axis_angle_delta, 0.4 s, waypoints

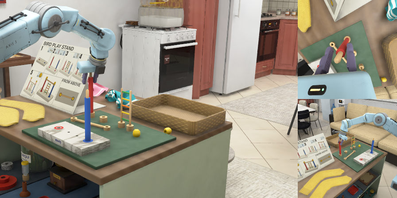R 762 183 929, 11 41 -91, 97 -25 1, 36. Camera -306 -1060 1311, 72 64 -27, 67 -74 3

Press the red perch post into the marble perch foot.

position: -0.3 0.0 -0.4
